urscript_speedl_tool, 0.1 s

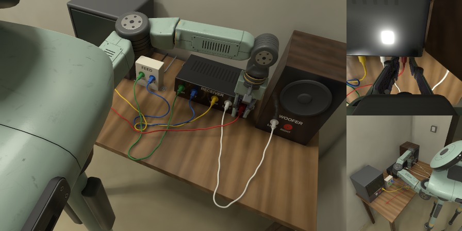R 269 597 560, 1 100 3, 92 0 -38, 24. Base. Camera 1447, 5 75 66, 100 -6 0

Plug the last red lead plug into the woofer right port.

speedl(in_tool([-0.009, -0.009, -0.070, 0.00, 0.00, 0.00]), a=5)
rq_move(203)
set_base([0.000, 0.000, 0.00])
